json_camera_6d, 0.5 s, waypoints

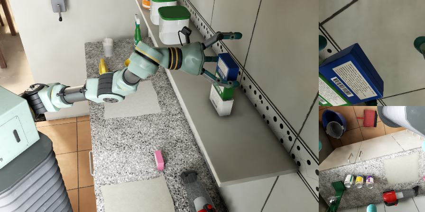R -491 160 669, -3 76 65, 53 -54 65, 142, tips 0 -82 147, 71 41 147, -71 41 147. L 197 -131 819, 97 -3 25, 14 -78 -61, 131, tips 0 71 147, 65 -37 146, -65 -38 145. Camera 2069, 3 -76 -65
{"right": {"position": [-0.491, 0.160, 0.669], "rotation": [-0.848, -0.362, 0.388, 0.530, -0.542, 0.653], "gripper": 0.142, "thumb": [0.000, -0.082, 0.147], "index": [0.071, 0.041, 0.147], "middle": [-0.071, 0.041, 0.147]}, "left": {"position": [0.197, -0.131, 0.819], "rotation": [-0.212, -0.630, 0.748, 0.139, -0.777, -0.615], "gripper": 0.131, "thumb": [0.000, 0.071, 0.147], "index": [0.065, -0.037, 0.146], "middle": [-0.065, -0.038, 0.145]}}

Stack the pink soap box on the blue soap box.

{"right": {"position": [-0.490, 0.160, 0.669], "rotation": [-0.848, -0.361, 0.388, 0.529, -0.542, 0.653], "gripper": 0.142, "thumb": [0.000, -0.082, 0.147], "index": [0.071, 0.041, 0.147], "middle": [-0.071, 0.041, 0.147]}, "left": {"position": [0.179, -0.134, 0.812], "rotation": [-0.208, -0.636, 0.743, 0.128, -0.771, -0.624], "gripper": 0.126, "thumb": [0.000, 0.071, 0.147], "index": [0.061, -0.036, 0.147], "middle": [-0.061, -0.035, 0.147]}}
